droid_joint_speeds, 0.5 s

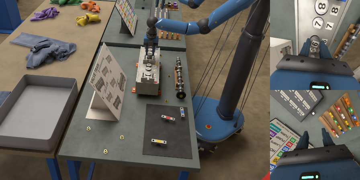R joints 45 27 89 0 -113 -90, 441 -576 223, 4 -3 -100, -71 70 -5, 46. L joints -14 37 59 0 -96 92, 631 74 154, 0 0 -100, -98 21 0, 34. Torso joints 806. Base. Camera 952 1562 1057, -12 -77 -63, -99 12 4

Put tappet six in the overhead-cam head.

[0.00, 0.00, 0.00, 0.00, 0.00, 0.00, 0.52, 0.00, 0.01, -0.16, 0.00, 0.15, 0.00, 0.75, 0.000, 0.000, 0.000, 0.000]
